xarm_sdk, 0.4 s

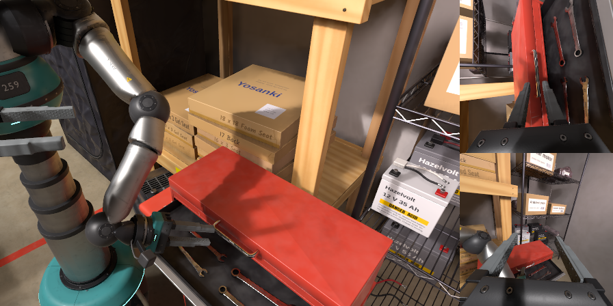R 383 -9 1144, 53 84 -7, 85 -53 2, 80. L 456 183 790, 43 79 -43, 0 -48 -88, 26. Camera 828 -111 1376, -57 57 -59, 72 70 -1
right.set_servo_cartesian([383.2, -8.8, 1144.0, 165.2, -85.9, 72.6])
right.set_gripper_position(850)
left.set_servo_cartesian([456.2, 183.1, 790.2, -116.1, -11.8, -22.9])
left.set_gripper_position(271)

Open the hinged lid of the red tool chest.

right.set_servo_cartesian([383.3, -8.7, 1143.9, 165.1, -85.9, 72.7])
left.set_servo_cartesian([471.2, 215.3, 770.7, -116.1, -11.4, -22.9])
